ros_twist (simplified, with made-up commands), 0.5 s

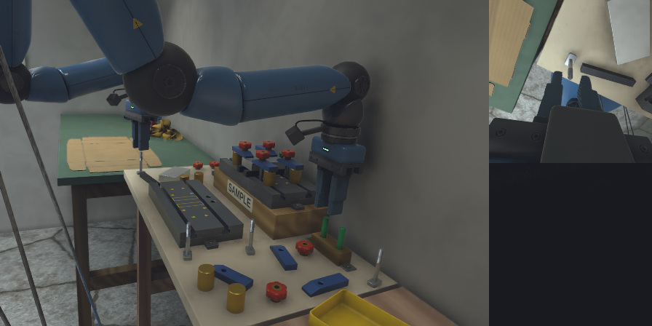R 580 -227 805, 0 0 -100, -1 -100 0, 28. L 335 305 802, 0 0 -100, 30 -95 0, 23. Base. Camera 141 -702 1046, 45 85 -27, 89 -45 8

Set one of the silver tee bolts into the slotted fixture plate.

right_twist: {linear: {x: 0.000, y: 0.000, z: 0.000}, angular: {x: 0.00, y: 0.00, z: 0.00}}
right_gripper: {position: 0.028}
left_twist: {linear: {x: 0.002, y: 0.000, z: -0.080}, angular: {x: 0.00, y: 0.00, z: -0.03}}
left_gripper: {position: 0.000}
cmd_vel: {linear: {x: 0.000, y: 0.000}, angular: {z: 0.000}}
